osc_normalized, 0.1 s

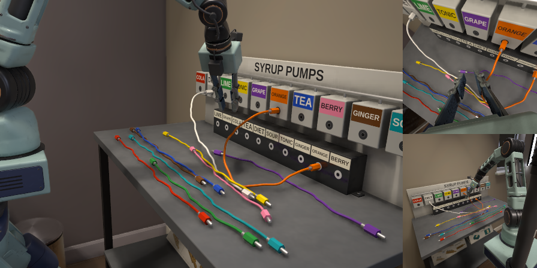R 586 -54 1043, 39 31 -87, 62 -78 0, 27. Base. Camera 47 -869 1221, 47 84 -27, 88 -48 2

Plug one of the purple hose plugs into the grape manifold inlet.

[0.021, 0.042, -0.007, 0.000, 0.001, 0.115, 0.61, 0.000, 0.000, 0.000]
